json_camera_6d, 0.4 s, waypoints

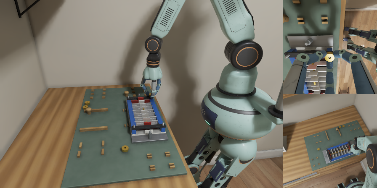R 51 0 923, -2 88 47, 92 19 -33, 19, tips 0 -18 146, 15 9 146, -14 8 146. Base. Camera 1353, 2 -88 -47
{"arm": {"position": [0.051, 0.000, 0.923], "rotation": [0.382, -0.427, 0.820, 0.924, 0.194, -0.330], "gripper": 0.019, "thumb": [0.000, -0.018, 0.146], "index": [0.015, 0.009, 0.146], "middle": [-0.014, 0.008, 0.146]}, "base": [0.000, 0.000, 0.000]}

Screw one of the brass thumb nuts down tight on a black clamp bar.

{"arm": {"position": [0.051, -0.001, 0.923], "rotation": [0.801, -0.268, 0.536, 0.599, 0.383, -0.703], "gripper": 0.004, "thumb": [0.000, -0.002, 0.138], "index": [-0.005, -0.003, 0.134], "middle": [0.006, -0.003, 0.134]}, "base": [0.000, 0.000, 0.000]}
